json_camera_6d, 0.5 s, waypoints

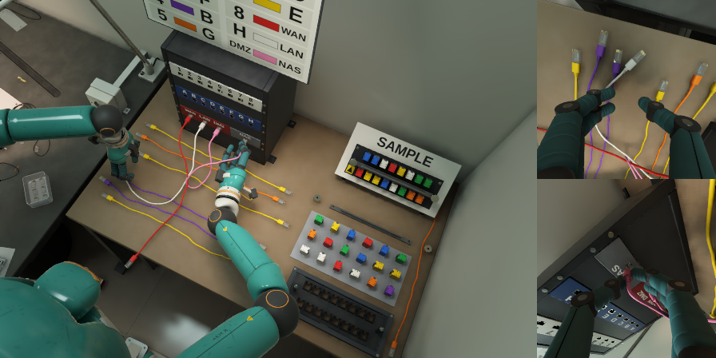R -76 -88 1206, 16 -83 54, -60 35 72, 11, tips 0 -5 144, 12 13 144, -12 32 147. L -384 -35 1235, -5 43 90, 29 -86 43, 31, tips 0 25 145, 12 -23 147, -12 -23 146. Base. Camera 1171, 3 -43 -90
{"right": {"position": [-0.076, -0.088, 1.206], "rotation": [0.784, 0.434, 0.443, -0.601, 0.353, 0.718], "gripper": 0.011, "thumb": [0.000, -0.005, 0.144], "index": [0.012, 0.013, 0.144], "middle": [-0.012, 0.032, 0.147]}, "left": {"position": [-0.384, -0.035, 1.235], "rotation": [-0.955, -0.283, 0.083, 0.291, -0.856, 0.427], "gripper": 0.031, "thumb": [0.000, 0.025, 0.145], "index": [0.012, -0.023, 0.147], "middle": [-0.012, -0.023, 0.146]}, "base": [0.000, 0.000, 0.000]}

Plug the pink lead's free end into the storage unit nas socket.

{"right": {"position": [-0.081, -0.092, 1.213], "rotation": [0.788, 0.456, 0.413, -0.535, 0.175, 0.827], "gripper": 0.000, "thumb": [0.000, 0.011, 0.136], "index": [0.012, -0.010, 0.133], "middle": [-0.012, 0.032, 0.147]}, "left": {"position": [-0.384, -0.035, 1.235], "rotation": [-0.955, -0.283, 0.083, 0.291, -0.856, 0.427], "gripper": 0.032, "thumb": [0.000, 0.025, 0.145], "index": [0.012, -0.023, 0.147], "middle": [-0.012, -0.023, 0.146]}, "base": [0.000, 0.000, 0.000]}
